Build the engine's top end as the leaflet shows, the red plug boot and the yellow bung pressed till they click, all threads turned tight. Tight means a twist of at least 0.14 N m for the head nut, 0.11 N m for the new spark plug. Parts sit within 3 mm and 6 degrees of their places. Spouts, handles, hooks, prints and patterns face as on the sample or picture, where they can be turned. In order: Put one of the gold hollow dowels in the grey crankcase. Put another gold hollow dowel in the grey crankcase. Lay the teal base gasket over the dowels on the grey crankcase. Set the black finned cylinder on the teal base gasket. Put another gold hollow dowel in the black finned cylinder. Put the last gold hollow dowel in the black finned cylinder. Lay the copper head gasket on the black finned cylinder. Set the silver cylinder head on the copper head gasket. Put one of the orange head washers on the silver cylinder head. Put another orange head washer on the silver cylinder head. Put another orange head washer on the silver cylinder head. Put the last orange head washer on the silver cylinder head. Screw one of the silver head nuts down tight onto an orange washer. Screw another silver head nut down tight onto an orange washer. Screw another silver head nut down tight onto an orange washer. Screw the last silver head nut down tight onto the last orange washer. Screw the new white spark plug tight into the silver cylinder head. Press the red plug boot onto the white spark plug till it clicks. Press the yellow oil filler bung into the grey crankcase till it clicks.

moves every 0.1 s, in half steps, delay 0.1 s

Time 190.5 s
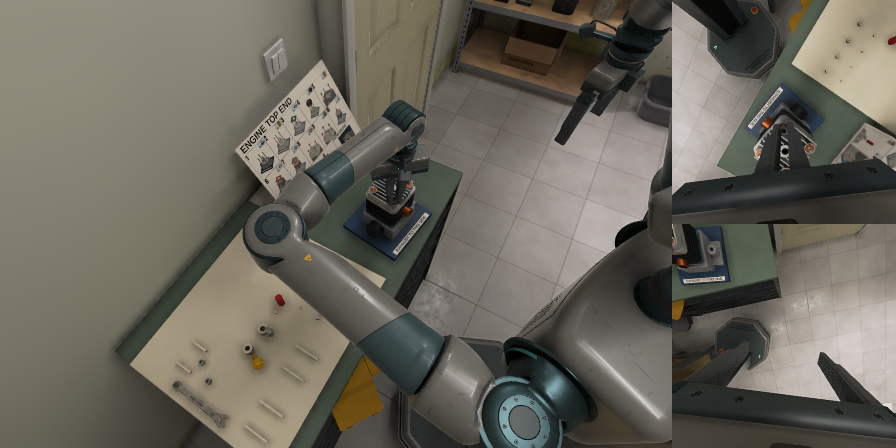C559 R631670411500600500579500562128e598553349 L524704387500600500400500494012e467640325

L501498498500598500500
L501498498500562500500
L501498498500530500500
hold
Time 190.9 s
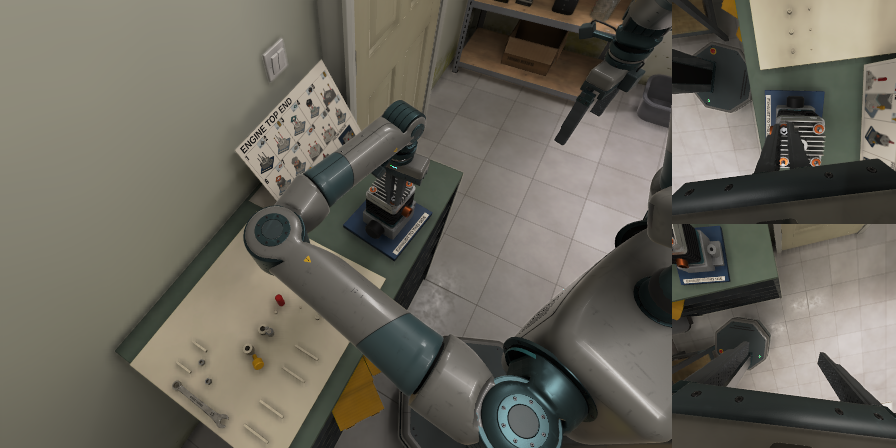C559 R631670411500600500579500562128e598553349 L524704387500600500415500553012e466641325

hold
hold
L501498498500484500510
L501498498500464500509e502490501
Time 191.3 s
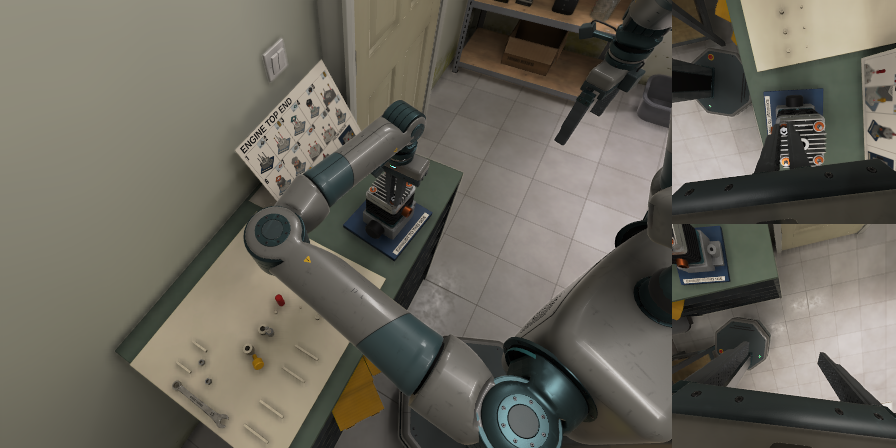C559 R631670411500600500579500562128e598553349 L524704387500600500417500556012e466642325

L501498498500428500500
L501498498500398500500
L502498496500376500500
L502498496500368500500
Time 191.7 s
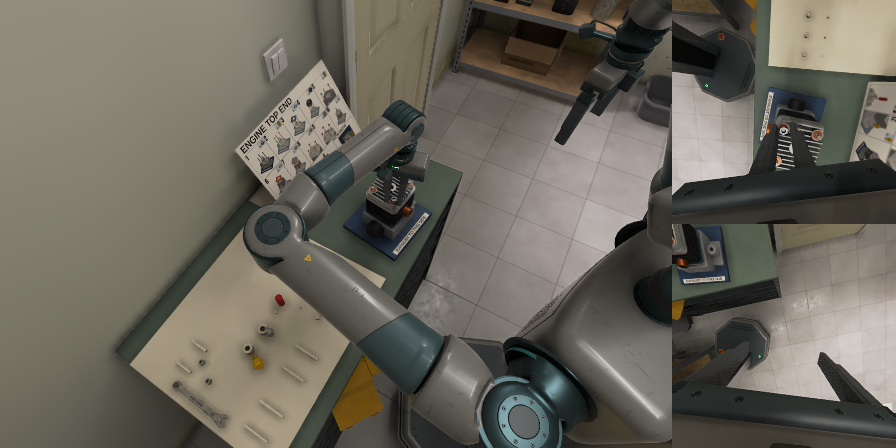C559 R631670411500600500579500562128e598553349 L524704387500600500403500523021e467640325

L502498496500368500500
L501498498500368500500
L501498498500368500500e499490497
L501498498500366500500
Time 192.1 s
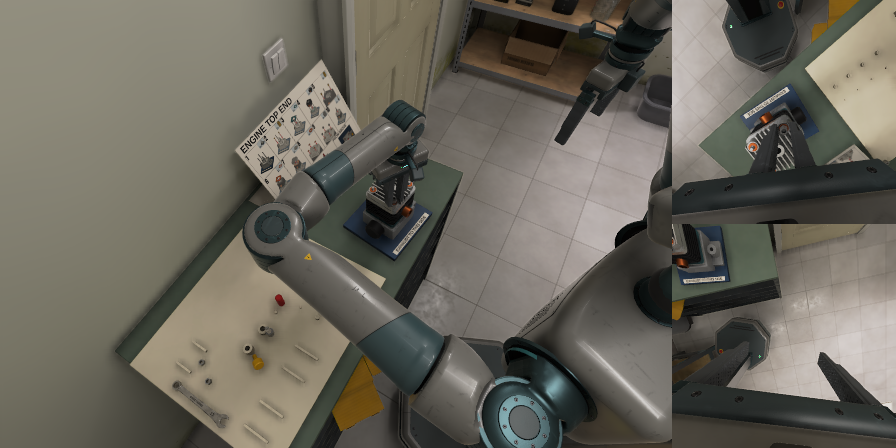C559 R631670411500600500579500562128e598553349 L524704387500600500415500447021e467639325

L501498498502366501500
L501498498502368501500
L501498498500368500500e501484498
L501498498500368500500
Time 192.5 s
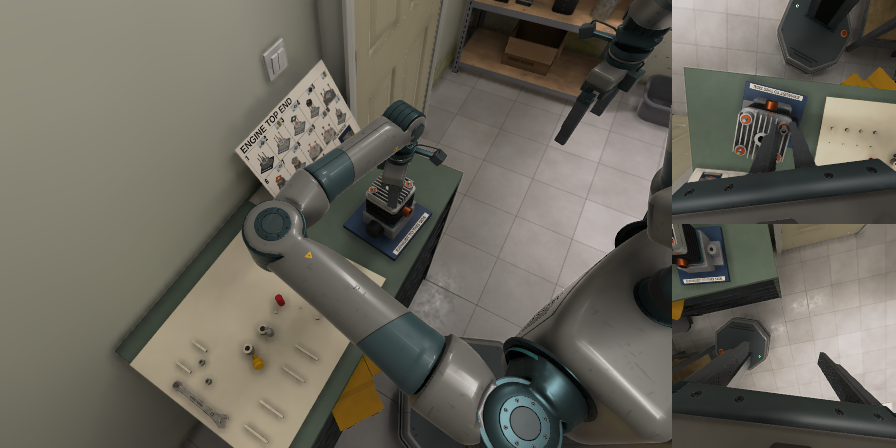C559 R631670411500600500579500562128e598553349 L524704387500600500490500401021e467636325

L501498498500366500500
L503498497500368500500
L501498498500368500500
L501498498502368501500
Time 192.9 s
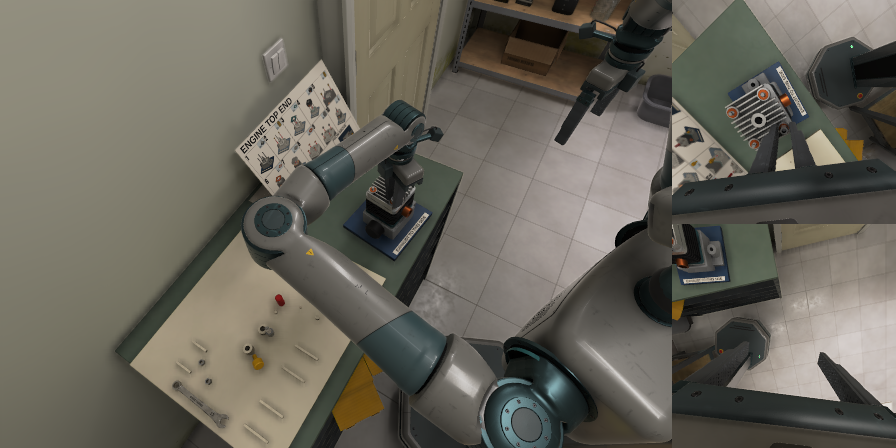C559 R631670411500600500579500562128e598553349 L524704387500600499557500418021e467633324

L501498498502366501500e504480500
L502498496502366501500
L501498498500368500500
L501498498500368500500
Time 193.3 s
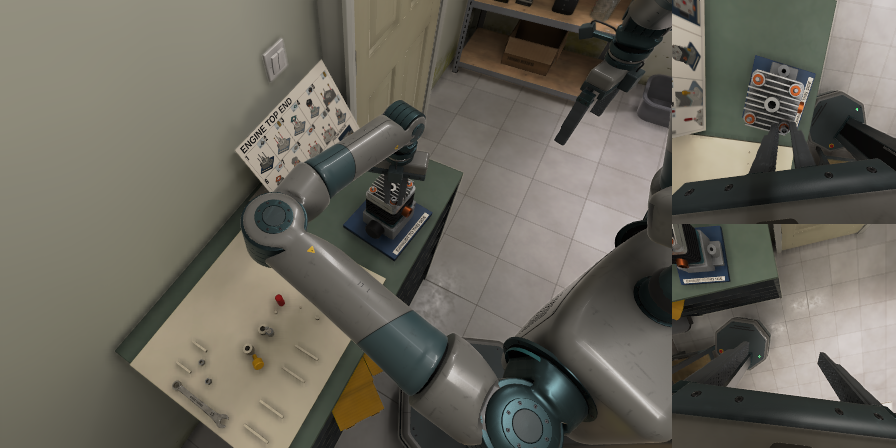C559 R631670411500600500579500562128e598553349 L524704387500600500600500494021e468629324

L501498498500368500500
L501498498500366500500
L501498498500368500500e505476498
L501498498500370500500
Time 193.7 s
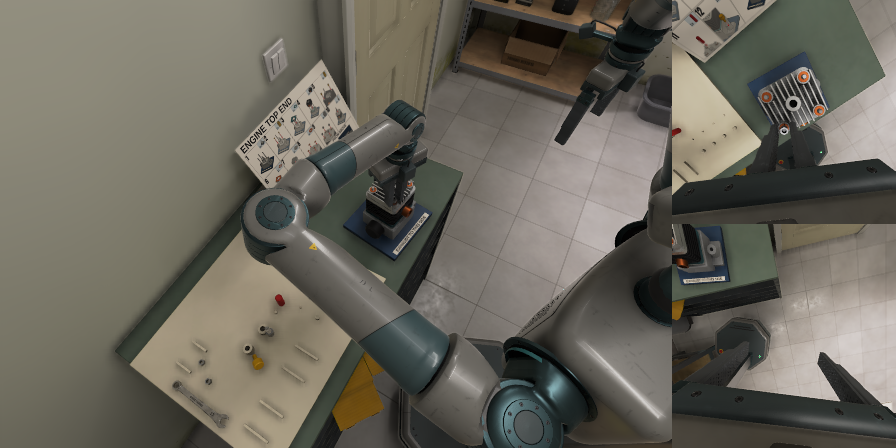C559 R631670411500600500579500562128e598553349 L524704387500600500580500560021e468627324

L502498496500384500500
L501498498502402501500
L502498496500438500500
L501498498500470500500
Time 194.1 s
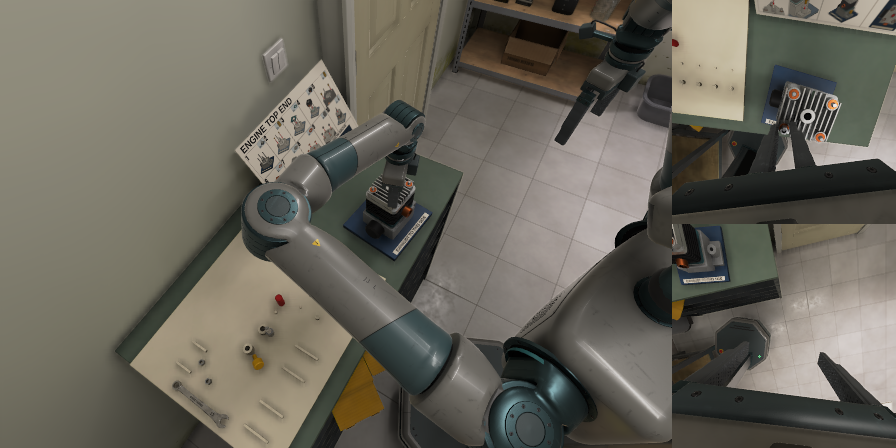C559 R631670411500600500579500562128e598554349 L524704387500600500521500598021e469623324

hold
hold
hold
L501498498500516500479
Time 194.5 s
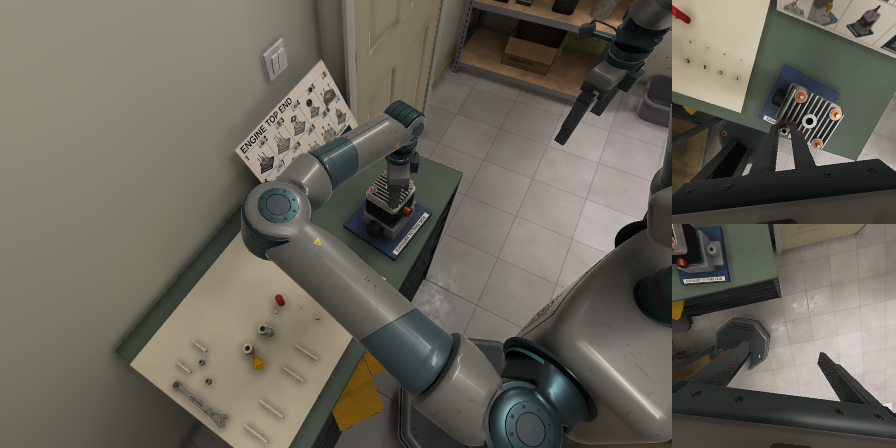C559 R631670411500600500579500562128e598554349 L524704387500600500507500600021e469623324

L501498498500536500500
L501498498500572500500
L501498498500602500500
L501498498500624500500
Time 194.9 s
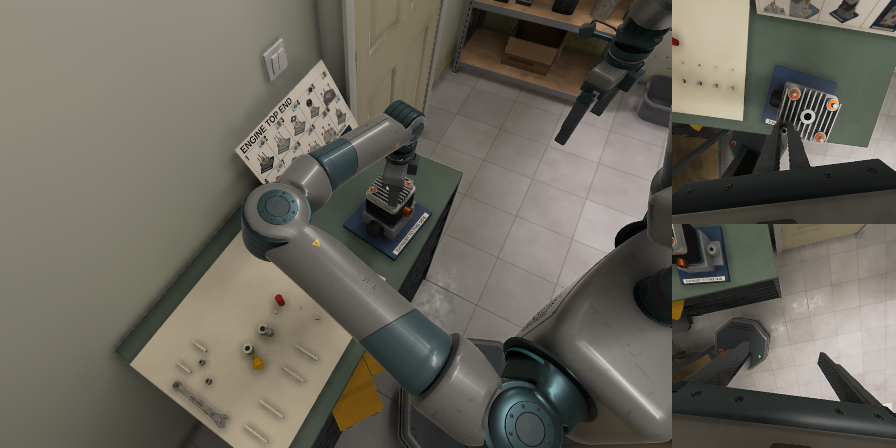C559 R631670411500600500579500562128e598554349 L524704387500600500534500594012e469624324

L501498498500630500500
L501498498500632500500
L501498498500632500500e496518500
L501498498500632500500
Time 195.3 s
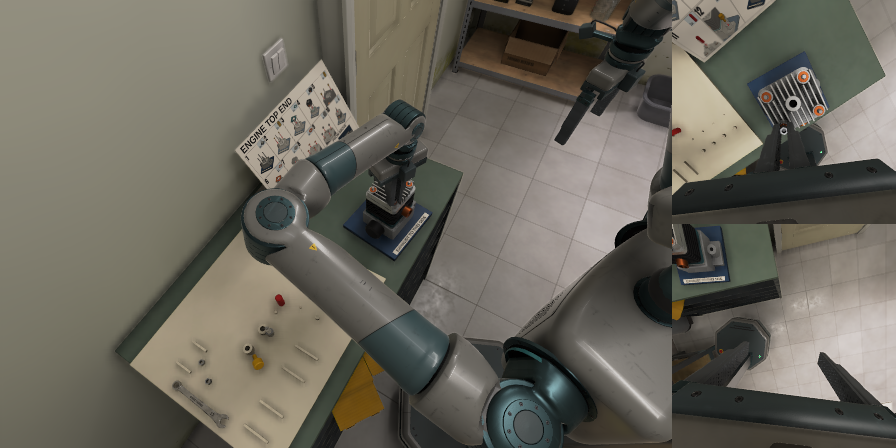C559 R631670411500600500579500562128e598554349 L524704387500600499590500543012e468628324

L501498498500632500500
L501498498501634498500
L501498498501634498500
L501498498501634498500e497514501
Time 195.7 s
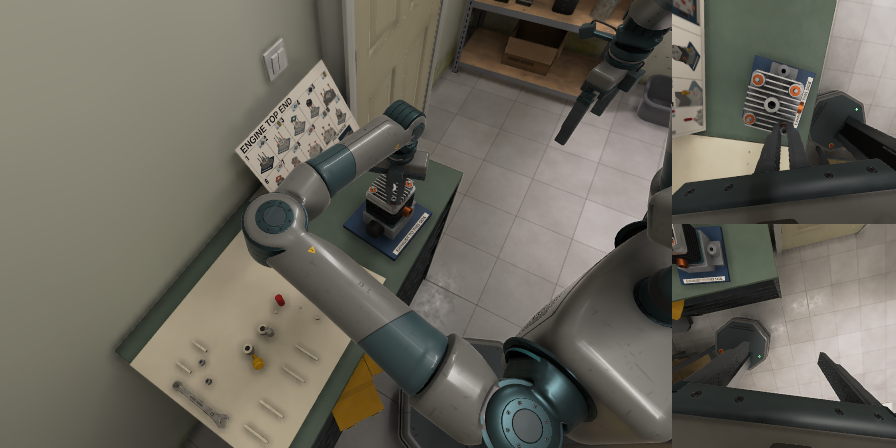C559 R631670411500600500579500562128e598554349 L524704387500600500589500455012e467632324

L501498498500632500500
L501498498500632500500
L501498498500632500500
L501498498500632500500
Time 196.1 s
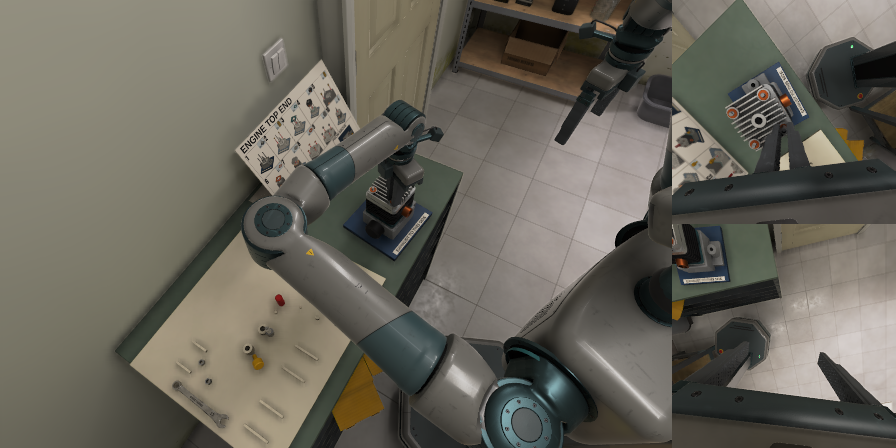C559 R631670411500600500579500562128e598553349 L524704387500600500530500404012e467634325

L501498498500632500500
L501498498500632500500
L501498498500634500500
L501498498500634500500e496514498
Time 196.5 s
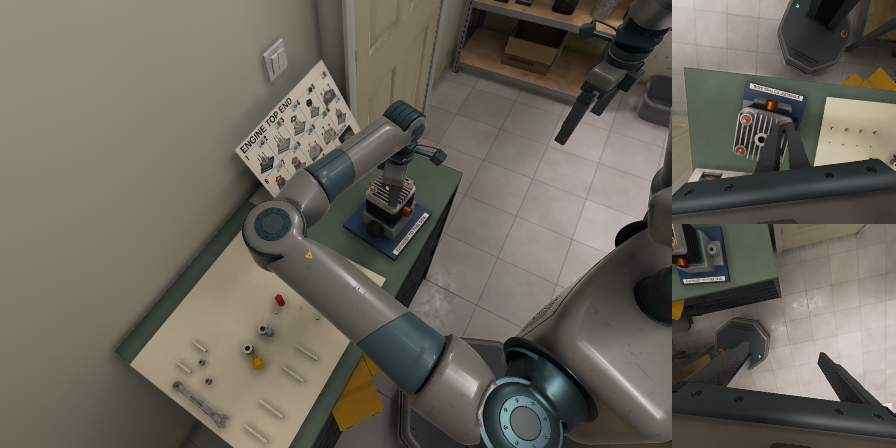C559 R631670411500600500579500562128e598553349 L524704387500600500461500408012e467637325

L501498498500632500500
L501498498500632500500
L501498498500632500500
L501498498500634500500
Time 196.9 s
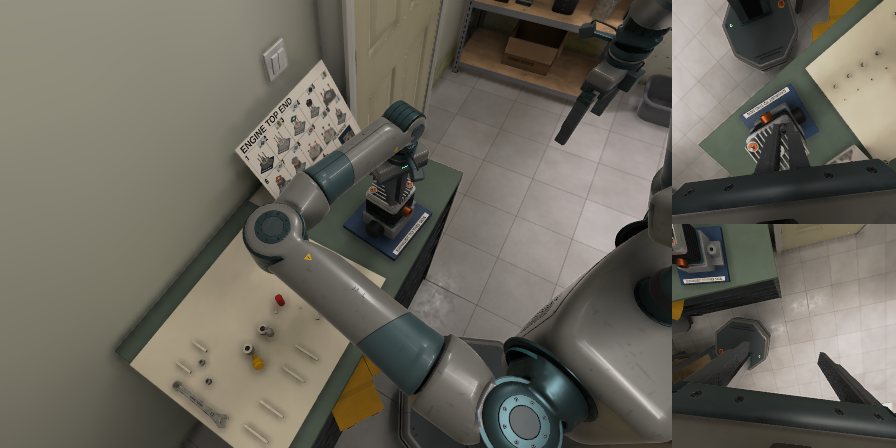C559 R631670411500600500579500562128e598553349 L524704387500600500407500464012e467639325

L501498498500630500500e498510499
L501498498500618500500
L501498498500596500500
L501498498500562500500
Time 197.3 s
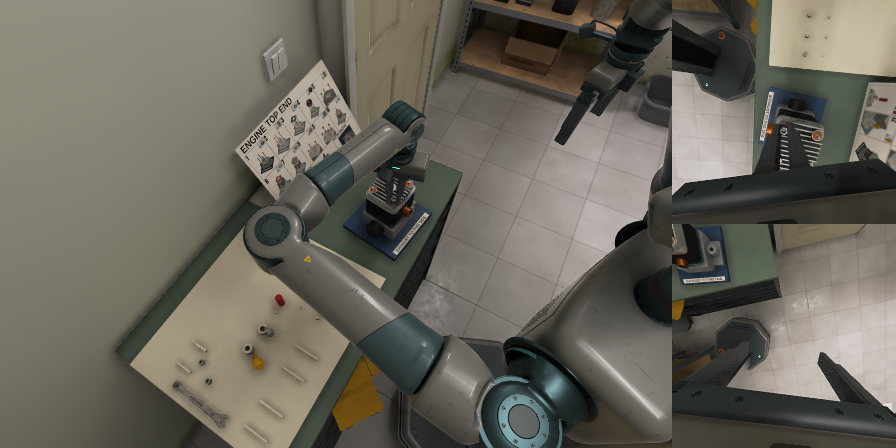C559 R631670411500600500579500562128e598553349 L524704387500600500408500538012e466641325

hold
hold
hold
hold
L501498498500486500510
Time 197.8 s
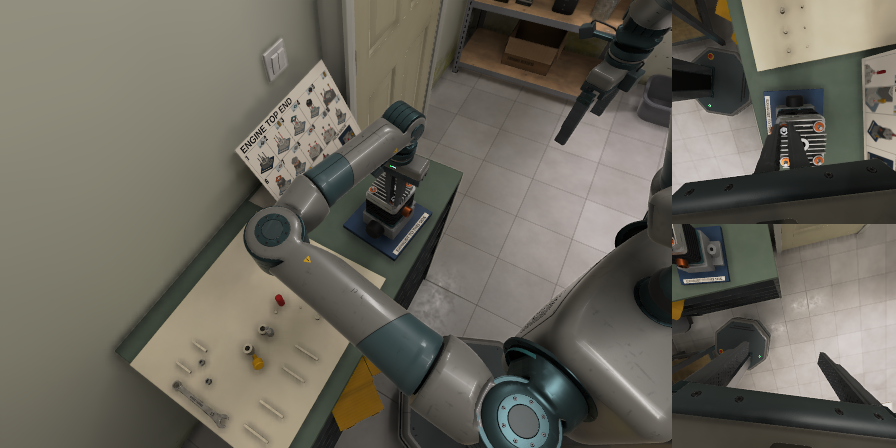C559 R631670411500600500579500562128e598553349 L524704387500600500417500556012e466641325

L501498498500466500509
L501498498500432500500
L502498496500402500500e502490501
L502498496500384500500
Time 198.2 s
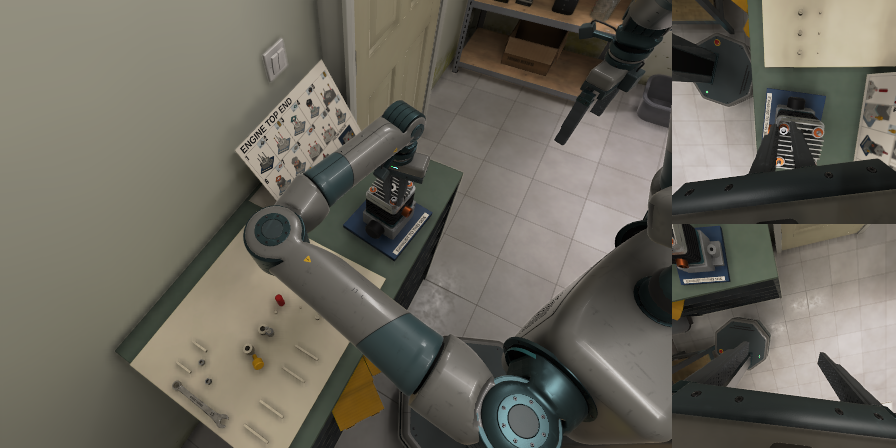C559 R631670411500600500579500562128e598553349 L524704387500600500406500533021e466641325

L501498498500376500500
L501498498500374500500
L501498498500374500500
L501498498500376500500e499490497
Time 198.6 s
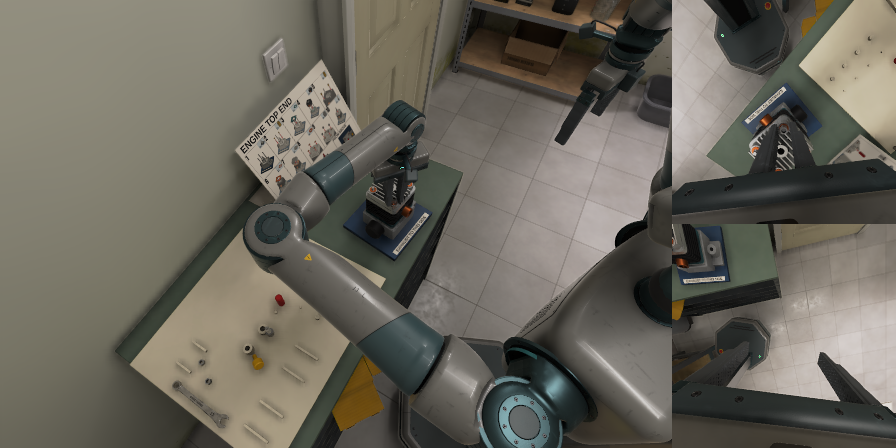C559 R631670411500600500579500562128e598553349 L524704387500600500413500451021e467639325

L501498498500376500500
L501498498500374500500
L502498496500374500500
L502498496502374501500
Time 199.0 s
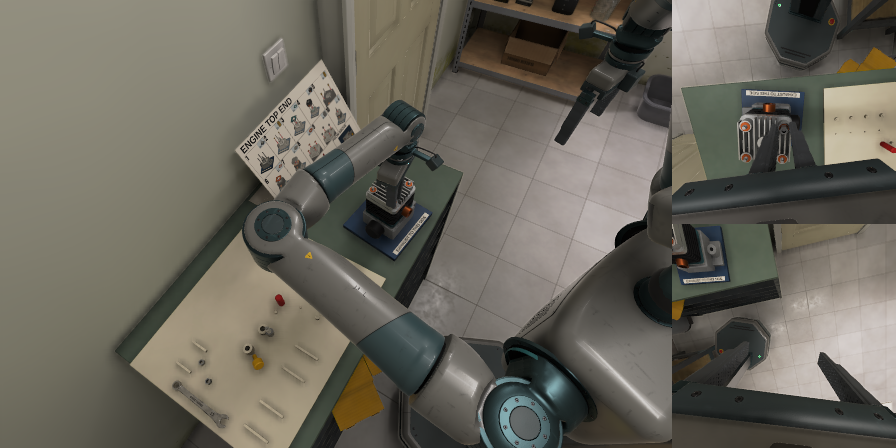C559 R631670411500600500579500562128e598553349 L524704387500600499461499408021e467637325

L501498498502374501500e501484498
L501498498502374501500
L501498498500374500500
L502500496501376498500
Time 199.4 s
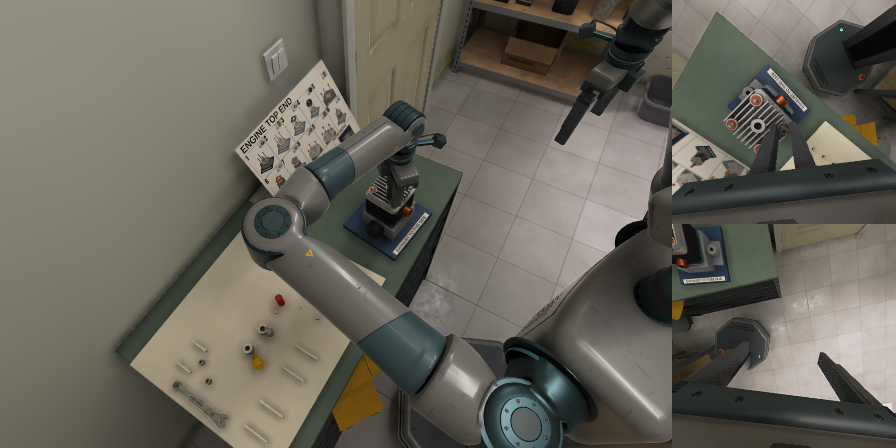C559 R631669411500600500579500562128e598553349 L524704387500600500536500407021e467635325

L501498498501376498500
L501498498500376500500e503484499
L501498498500374500500
L503498499500374500500
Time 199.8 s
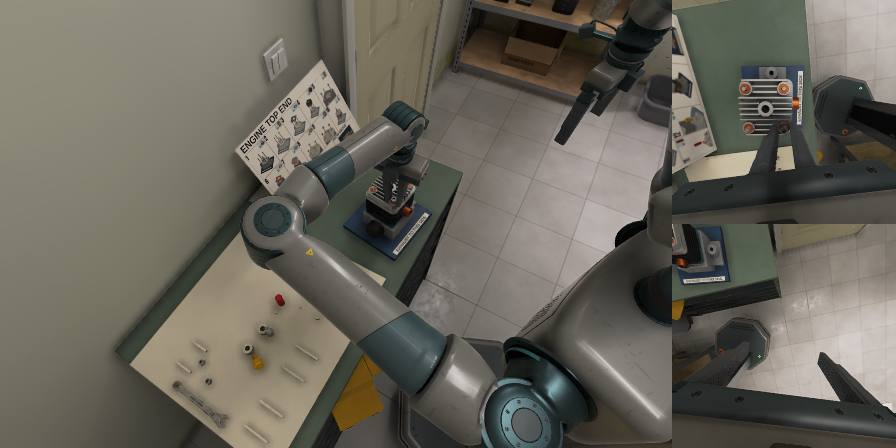C559 R631670411500600500579500562128e598553349 L524704387500600500594500465021e467631324

L503498499500376500500
L501498498500390500500
L501498498500408500500
L501498498500442500500
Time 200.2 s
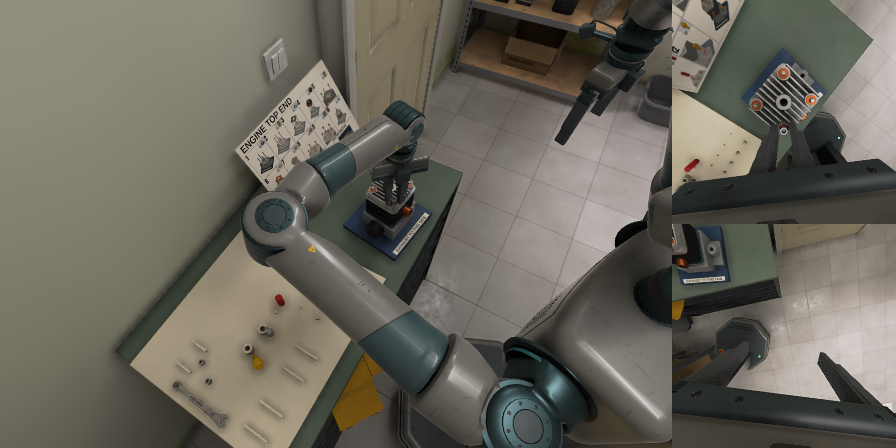C559 R631670411500600500579500562128e598553349 L524704387500600500596500526021e468630324

hold
hold
hold
hold
L502498496500500500479
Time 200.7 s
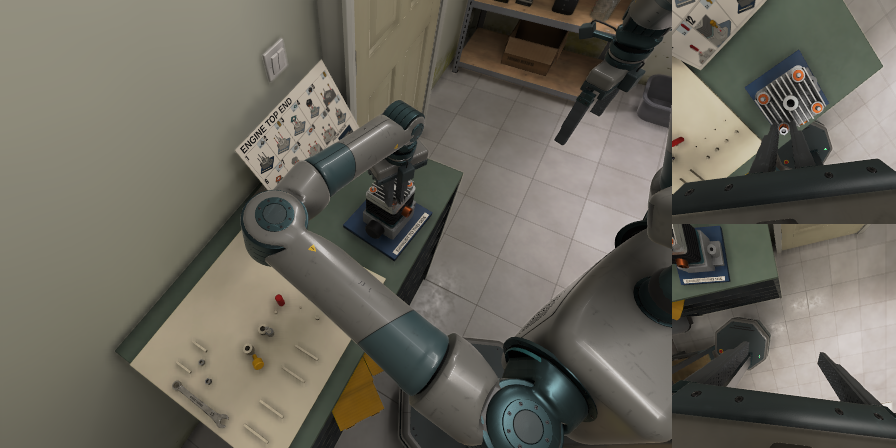C559 R631670411500600500579500562128e598553349 L524704387500600500590500544021e468629324

hold
hold
L501498498
L501498498500508500500
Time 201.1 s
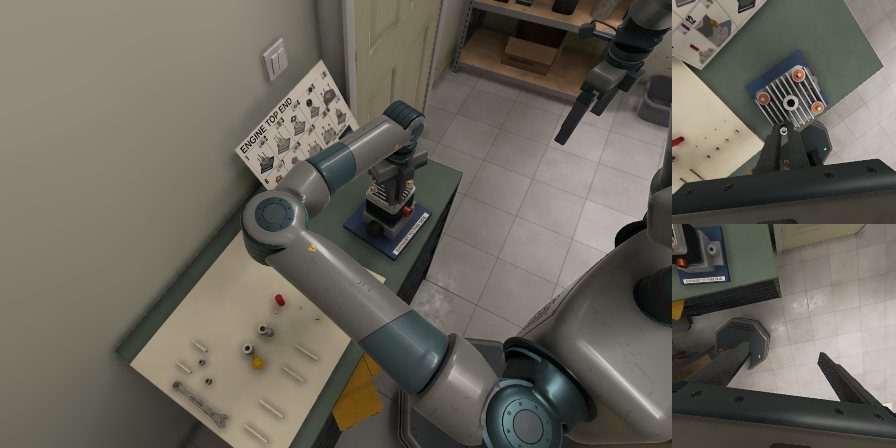C559 R631670411500600500579500562128e598553349 L524704387500600500590500544012e468629324

L501498498502524501500
L501498498502552501500
L501498498500588500500e499508502
L501498498500616500500
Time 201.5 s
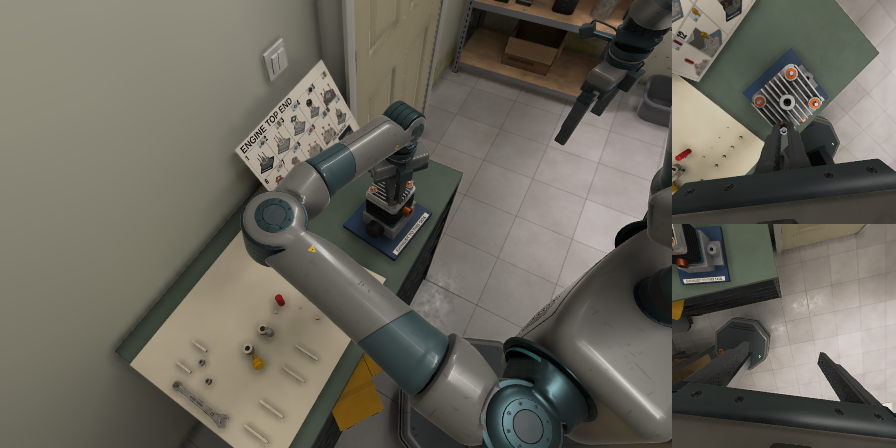C559 R631670411500600500579500562128e598553349 L524704387500600500597500526012e468630324

L501498498500630500500
L501498498500632500500
L501498498500634500500
L501498498500634500500
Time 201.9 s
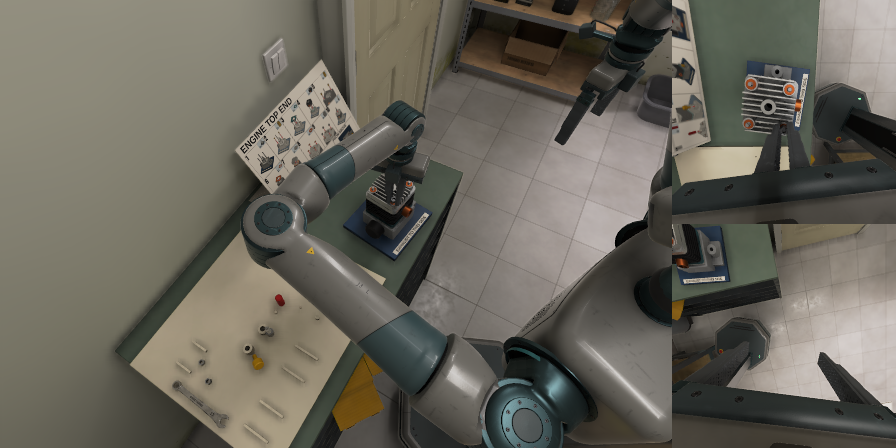C559 R631670411500600500579500562128e598553349 L524704387500600500582500443012e467633324

L501498498500634500500
L501498498500634500500e499514502
L501498498500634500500
L501498498500634500500
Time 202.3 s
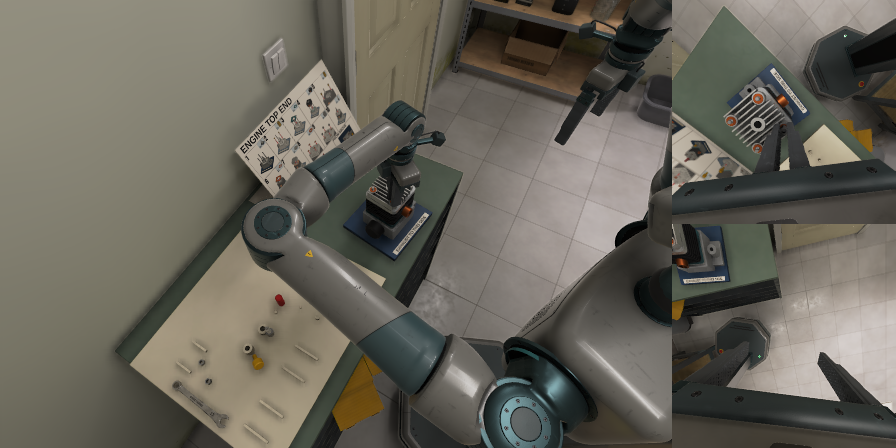C559 R631670411500600500579500562128e598553349 L524704387500600500524500403012e467635325

L501498498500634500500
L501498498500634500500
L501498498500634500500e501510503
L501498498500626500500
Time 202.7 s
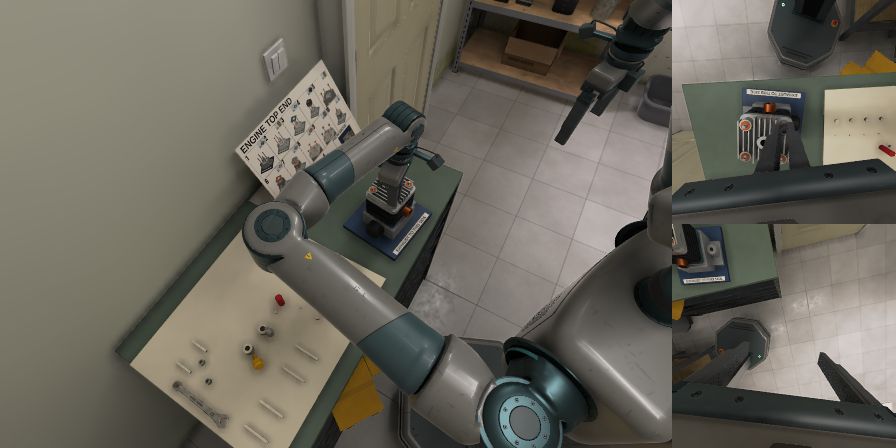C559 R631670411500600500579500562128e598553349 L524704387500600500447500415012e467638325

L501498498500610500500
L501498498500582500500
L502498496500548500500
L502498496
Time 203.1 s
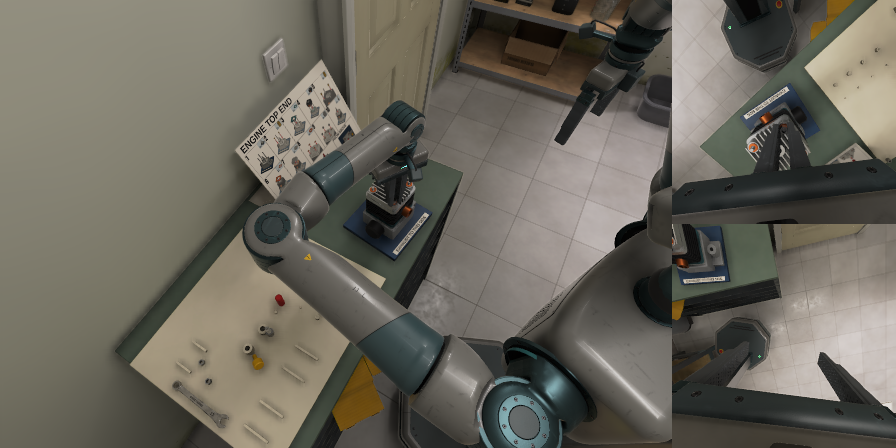C559 R631670411500600500579500562128e598554349 L524704387500600500407500463014e466639325

hold
hold
L502498496500502500511
hold
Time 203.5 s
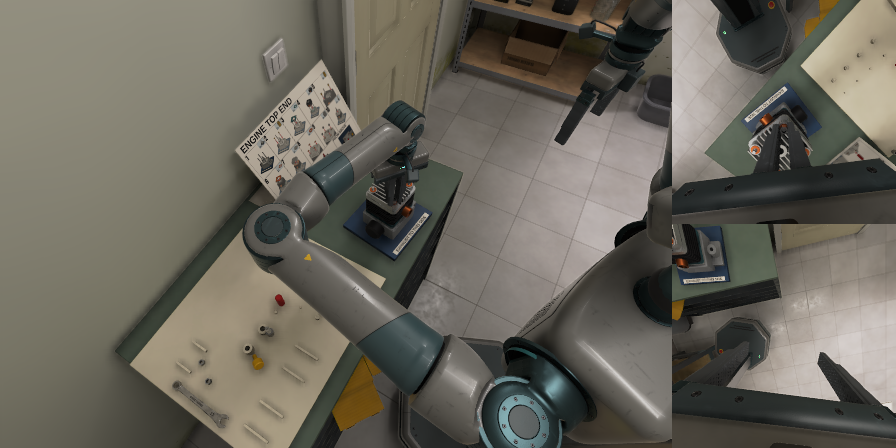C559 R631670411500600500579500562128e598554349 L524704387500600500406500466024e466639325

hold
hold
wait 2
L501482498
L497464497500498500500
